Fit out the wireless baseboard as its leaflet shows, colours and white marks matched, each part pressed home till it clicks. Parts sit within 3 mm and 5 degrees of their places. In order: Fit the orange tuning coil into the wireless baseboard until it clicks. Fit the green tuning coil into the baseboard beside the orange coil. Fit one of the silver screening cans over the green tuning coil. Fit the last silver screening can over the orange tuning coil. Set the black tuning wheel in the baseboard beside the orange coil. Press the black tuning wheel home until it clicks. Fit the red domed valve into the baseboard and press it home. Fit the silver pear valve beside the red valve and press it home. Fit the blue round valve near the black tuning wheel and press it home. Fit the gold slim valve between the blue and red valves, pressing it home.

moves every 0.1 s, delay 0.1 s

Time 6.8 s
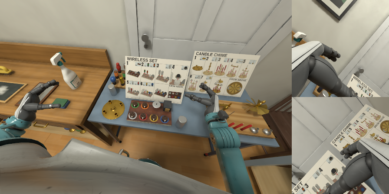C554 R561592326441506580580506559096t515488623i521606624m504606625e576612205 L408582312590497544544523413096t515512623i521394624m504394625e408592206

hold
B503504497
B511514489
B520527479
B528537472
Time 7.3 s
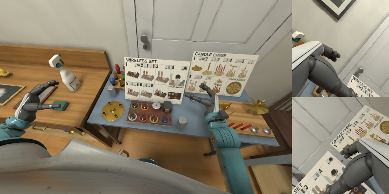C554 R561592327441505580580506559096t515488623i521606624m504606625e576612206 L408581312589497545544523413096t515512623i521394624m504394625e408592207

B530540469
B528536472
B521527479
B511514488
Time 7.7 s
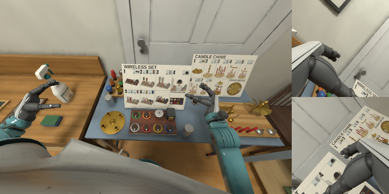C555 R561593326441506580580506559096t515488623i521606624m504606625e577612204 L409582311590497544544523413096t515512623i521394624m504394625e409592205

hold
hold
hold
hold
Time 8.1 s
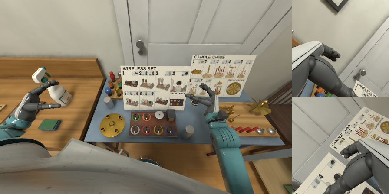C554 R561592326441505580580506559096t515488623i521606624m504606625e576612205 L408582312590497544544523413096t515512623i521394624m504394625e408592206

hold
hold
L500499502
L497497515498500502500t500494501i500506501m500506500
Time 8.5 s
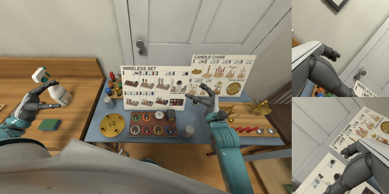C554 R561592326441506580580506559096t515488623i521606624m504606625e576612205 L408582312590497544544523413096t515512623i521394624m504394625e408592206

L495495529495501505500t500489501i500511501m500512500
L493493543493501508500t500489501i500512501m500512500
L492491552492501509500t500488500i500512500m500512500
L491492557492501510500t500488500i500511500m500512500e452472546
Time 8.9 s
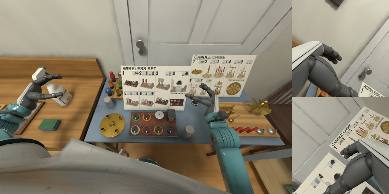C554 R561592326441506580580506559096t515488623i521606624m504606625e576612205 L406579328590509543540519411076t515499624i521409626m504407625e393587218

L492495558492501511500t500488500i500511500m500512500e455467550
L493500558491501512500t500488500i500511500m500512500
L495505557490501512500t500495500i500503500m500501500
L498513555490501513500t501481498i500511499m500505499
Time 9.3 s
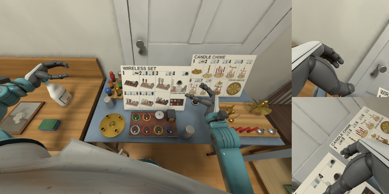C554 R561592326441506580580506559096t515488623i521606624m504606625e576612205 L403579352588529537535514407050t515486624i521421626m504421625e377574240

L501522552490501514500t500499500i500503500m500503500
L504531545491501513500t500495499i500506499
L506537537492501513500t499505500i500498500e500479545
L507539530493501512500t500503500m500501500
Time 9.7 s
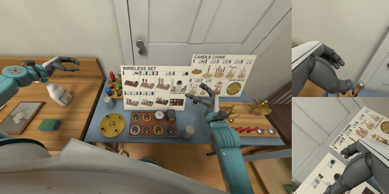C554 R561592326441506580581506559096t515488623i521606624m504606625e576612205 L404592370582548530530508405039t515479624i521427625m504423625e375564262

L506538526493500511500
L506535523494500510500e514509529
L507530519495501509500e516514524
L507522513496501506500
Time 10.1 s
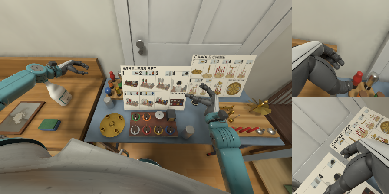C554 R561593326441506580580506559096t515488623i521606624m504606625e576612205 L406607380575562524528504404043t515482624i521424625m504424625e380566274

L504511507
L501504502
hold
hold
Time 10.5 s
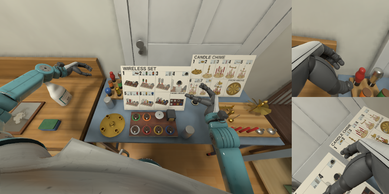C554 R561593326441506580580506559096t515488623i521606624m504606625e576612205 L406610382573564523528503404043t515482624i521424625m504424625e382568277

L504496506500495501500
L507493511500490501500
L510492512500488500500
L510494511499488500500
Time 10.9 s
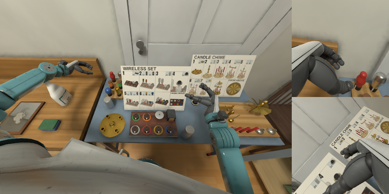C554 R561593326441506580580506559096t515488623i521606624m504606625e576612205 L409608386570565531538503408043t515482624i521424625m504424625e380563278

L510494510500488500500
L511496506500489500500
L512499503500490499500
L512500502500491499500
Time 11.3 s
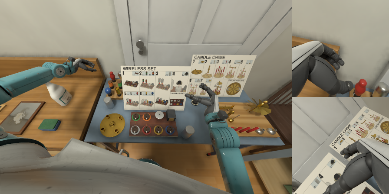C554 R561593326441506580580506559096t515488623i521606624m504606625e576612205 L413606389564565541552502415043t515482624i521424625m504424625e380559280

L513502501500489500500
L518508495500486500500
L522515488500482500500
L525522479501481500500
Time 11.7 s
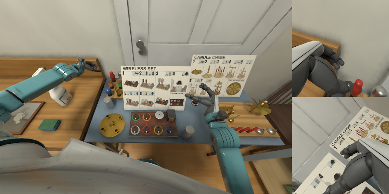C554 R561593326441506580580506559096t515488623i521606624m504606625e576612205 L420610387555565552567502426043t515482624i521424625m504424625e384572276

L526524476501483500500
L522522478500486500500
L516516484500490500500
L509508492
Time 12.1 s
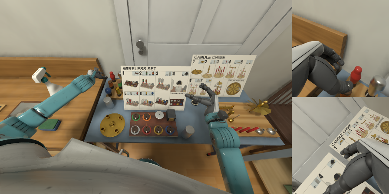C554 R561593326441506580580506559096t515488623i521606624m504606625e576612205 L429618379543564563581502442043t515482624i521424625m504424625e392588270

L503503498
L500501500
hold
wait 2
B498501500
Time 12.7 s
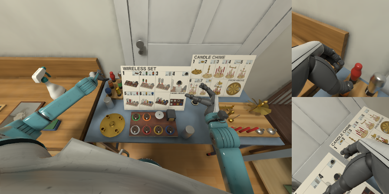C554 R561593326441506580580506559096t515488623i521606624m504606625e576612205 L429619378543564564582503442043t515482624i521424625m504424625e393589270

B489505500
B475512500
B465517499
B463518499
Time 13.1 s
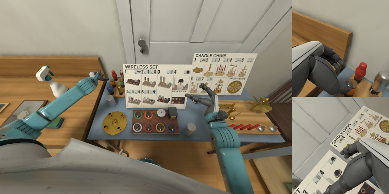C554 R561593326440506580580506559096t515488623i521606624m504606625e576612205 L429619378543564564582503442043t515482624i521424625m504424625e393589270

B470515499
B484508500
hold
hold
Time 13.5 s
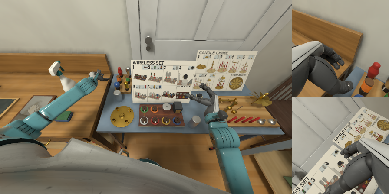C554 R561593326441506580581505559096t515488623i521606624m504606625e577612205 L430619378543564564582502442043t515482624i521424625m504424625e393589270

hold
hold
hold
hold
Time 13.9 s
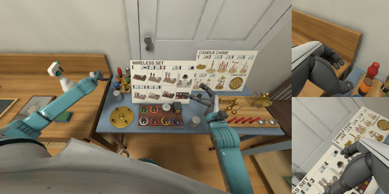C554 R561593326441506580580505559096t515488623i521606624m504606625e576612205 L430619378543564564582503442043t515482624i521424625m504424625e393589270

L503500499500497500500
L506500498500494500500
L509500497500491500500
L510499497500490500500
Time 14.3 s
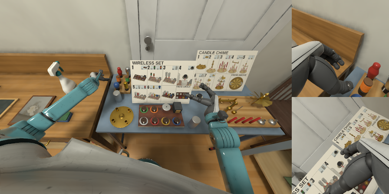C554 R561593326441506580580506559096t515488623i521606624m504606625e576612205 L431619378538564567586502449043t515482624i521424625m504424625e397592271

L508500497500491500500
L506500498500494500500
L503500499500497500500
hold
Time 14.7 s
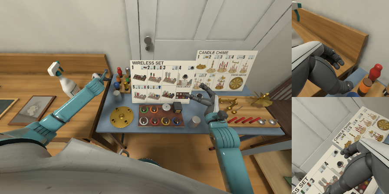C554 R561593326441506580580506559096t515488623i521606624m504606625e576612205 L434619377532564570590502457043t515482624i521424625m504424625e402596271

hold
L503502498501497500500
L505503496503493499500
L508504493504491498500
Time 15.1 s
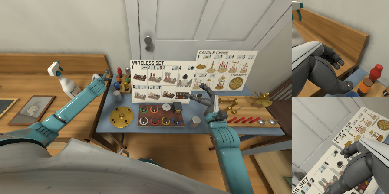C554 R561593326441506580580506559096t515488623i521606624m504606625e576612205 L435619376529563573592503461043t515482624i521424625m504424625e405598271

L508505493505490499500
L507505494504491499500
L505503496503494499500
L503502497502497500500
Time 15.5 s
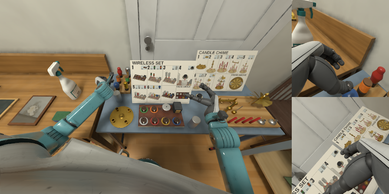C554 R561593326441506580580506559096t515488623i521606624m504606625e576612205 L437621374521558579596503473043t515482624i521424625m504424625e412603269

hold
hold
hold
L504508512e506499510
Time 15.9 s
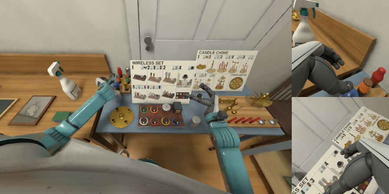C554 R561593326441506580580506559096t515488623i521606624m504606625e576612205 L437621373520557580596503474043t515482624i521424625m504424625e412603269

L508516524e515500518
L510522531500499499500e522500522
L510523531
L509520528
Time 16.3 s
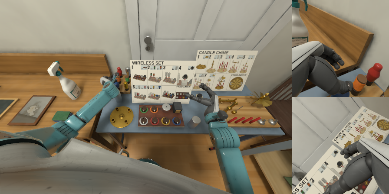C554 R561593326441506580580506559096t515488623i521606624m504606625e576612205 L441629385519557580597503475043t515482624i521424625m504424625e420603277

L508517524
L507515521
L506514519
L505513517
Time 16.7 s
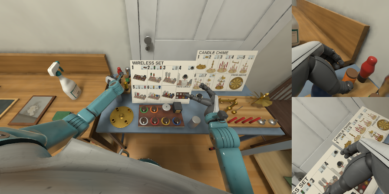C554 R561593326441506580580506559096t515488623i521606624m504606625e576612205 L444636394519557580597503475043t515482624i521424625m504424625e429602284

L503510515
L502506509
hold
hold
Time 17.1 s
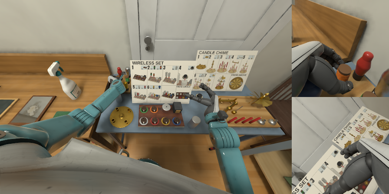C554 R561593326441506580580506559096t515488623i521606624m504606625e576612205 L445639398520557580597503474043t515482624i521424625m504424625e433600288

hold
Lt500495500i500505500m500506500
Lt500489500i500511500m500511500
Lt500489500i500512500m500512500
Lt500490500i500510500m500507500
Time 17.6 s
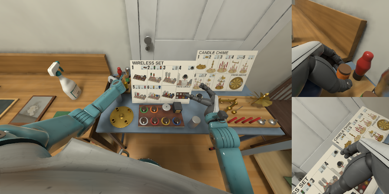C554 R561593326441506580580506559096t515488623i521606624m504606625e576612205 L445639398519557580597503475026t515475624i521433626m504433626e433600288

Lt500501500i500501500m500500499
Lt500492498i500504498m500502498
Lt501484495i499509496m500505497
Lt502478493i499513496m500507498
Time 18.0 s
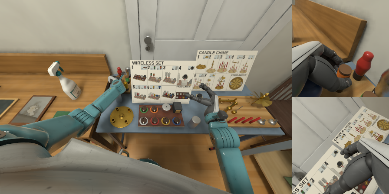C554 R561593326441506580580506559096t515488623i521606624m504606625e576612205 L445639398519557580597503475025t515474624i521435625m504434625e433600288

Lt502480494
Lt502480494i500514496m500508498
Lt501480494
hold
hold
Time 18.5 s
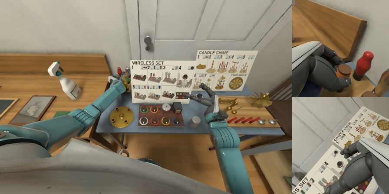C554 R561593326441506580580506559096t515488623i521606624m504606625e576612205 L445639398519557580597503475023t515473624i522435625m504434625e433600288

hold
L501494500
L501488500
L501483500
L501479499e491498500
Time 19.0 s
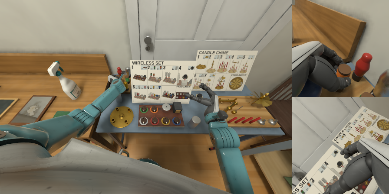C554 R561593326441506580580506559096t515488623i521606624m504606625e576612205 L445636398519557580597503475023t515473624i522435625m504434625e432600288

L504475494500503500500
L507471488500506500500
L514469478500510500500
L519468469500513500500
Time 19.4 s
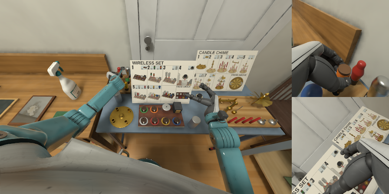C554 R561593326441506580580506559096t515488623i521606624m504606625e576612205 L447625394524557578595502469023t515473624i522435625m504434625e425601284

L522468465500515500500e472500482
L523467464500515500500e473497486
L523467464499515500500e475495489
L523468464499516500500e478494491
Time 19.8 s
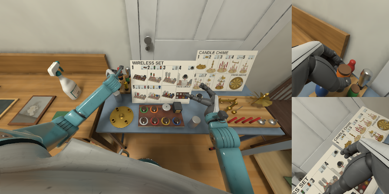C554 R561593326441506580580506559096t515488623i521606624m504606625e577612205 L457611380539557572587503450023t515473624i522435625m504434625e414600278

L525469464500517500500e479492493
L527472464500517500500e482492495
L528477465500518500500e484492496
L530483466500519500500e486493497
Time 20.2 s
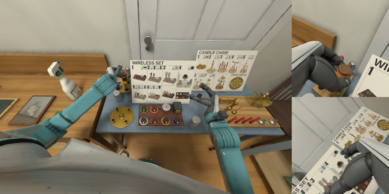C554 R561593326441506580580505559096t515488623i521606624m504606625e576612205 L469599364555558560573503431023t515473624i522435625m504434625e406597275

L531491468500519500500e489494497
L532498471500519500500
L533505474500519500500
L533512477500519500500
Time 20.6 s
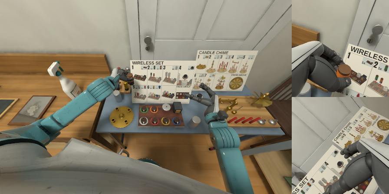C554 R561593326441506580580506559096t515488623i521606624m504606625e576612205 L482596350569558543552503414023t515473624i522435625m504434625e404596274

L533520480500519500500
L534527482500519500500e500500500
L535532483499519500500
L535534485500519500500
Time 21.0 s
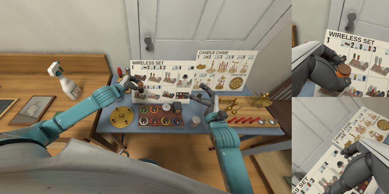C554 R561593326441506580580506559096t515488623i521606624m504606625e576612205 L497605341578559523526503404023t515473624i522435625m504434625e404597273

L534534486500518500500
L532532487500517500500
L527526489500514500500
L520519492500510500500
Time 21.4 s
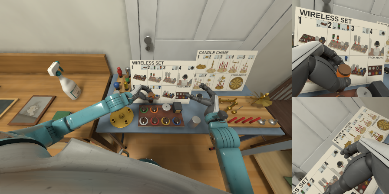C554 R561593326441506580580506559096t515488623i521606624m504606625e576612205 L511619335581559503501503400023t515473624i522435625m504434625e409598276

L511510496500506500500
L503504499
hold
hold
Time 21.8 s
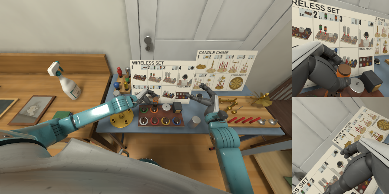C554 R561593326441506580580506559096t515488623i521606624m504606625e576612205 L515622333581559497494503400023t515473624i522435625m504434625e410598277

hold
L500508503499500500500
L499516505
L499517504499500501500
